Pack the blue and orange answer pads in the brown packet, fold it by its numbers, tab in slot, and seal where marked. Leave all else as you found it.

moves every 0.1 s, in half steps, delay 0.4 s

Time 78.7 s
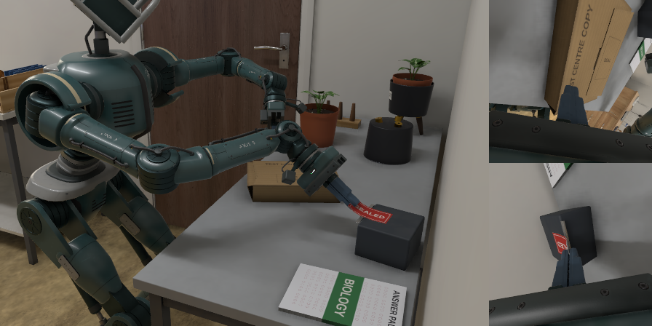C522 R561614487569558456452582531000e456592480 L521618575498577436498436423000e486572676

R460478526e493512493
R473488519e496516501
R487494508500502500500
R494498503
hold
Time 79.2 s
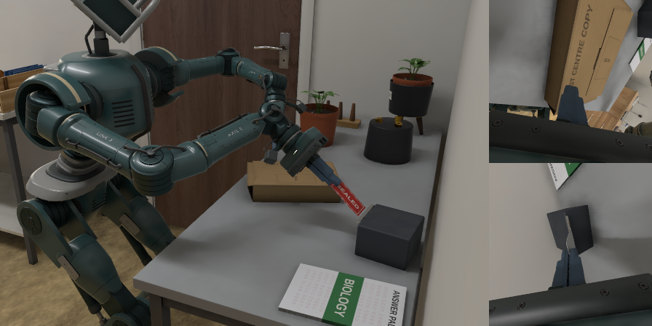C522 R551605494569558456451582531000e453591475 L521618575498577436498436423000e486572676

hold
R499500506500498502500
R499500514501494504500
R495498529501488506500 L508500497
R493496542504484509500 L521498492
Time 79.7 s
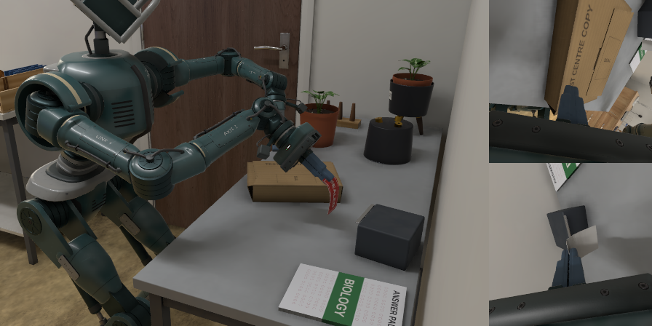C522 R548604495569558456452582531000e453593475 L521618575498577436498436423000e486572676

R490496557505478513500 L539498483
R486494568505472517500 L556496475500498500500
R484494578506468519500e511486514 L573496468
R485494582506468519500e514484520 L581498467
R483494583506468519500e515488524 L577508467
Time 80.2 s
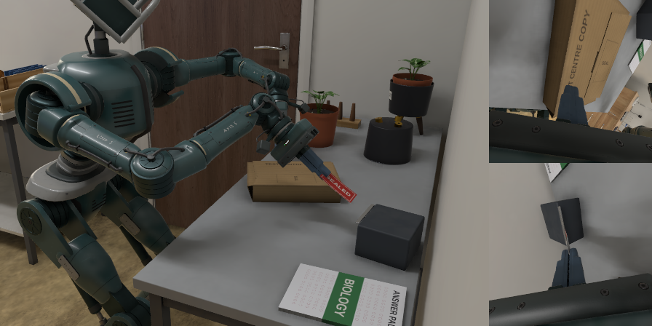C522 R547604502569562463445578528000e453592476 L524617573498577436498436423000e487572674

R482494581506468521500e515488528 L564516472
R482494579506470519500e516488530 L545516481
R482496577505472517500e516488532 L527514491500498500500
R484502566504480511500e513492528 L511518496
R488506555503490508500 L504520499
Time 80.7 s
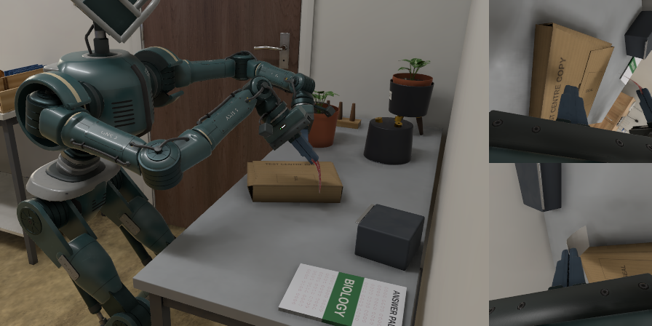C522 R543602523565575486426566512000e456590481 L543618565498577436499436423000e498573662

R493510538503496504500 L502522500
R496506521 L500520500
R498504509 L500514500
hold
hold
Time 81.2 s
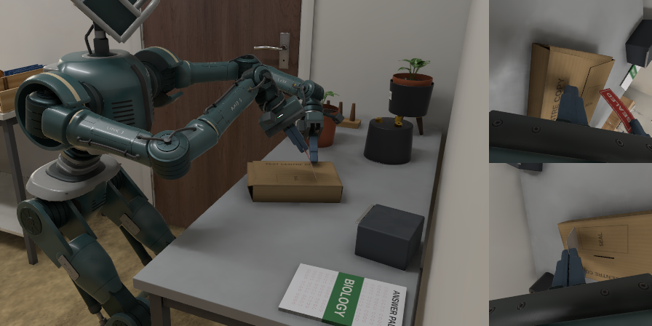C522 R538602540557582500418557501000e460587488 L548623563499577436499436423000e501575657

hold
hold
R510510498
R514520497
R496526499
